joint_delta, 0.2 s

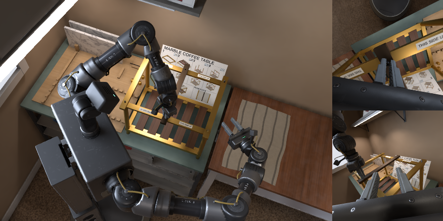R joints 93 43 -116 79 19 53 -89, 625 -151 526, 1 99 -14, 100 -1 -1, 40. L joints 119 5 -128 117 -47 12 -161, 438 83 383, 0 0 -100, -4 100 0, 9. Torso joints 922. Base. Camera -25 -571 1849, 28 40 -87, 87 -49 5

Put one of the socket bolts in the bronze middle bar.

R499499501498500501501500 L498500497499502499485491 B500500500
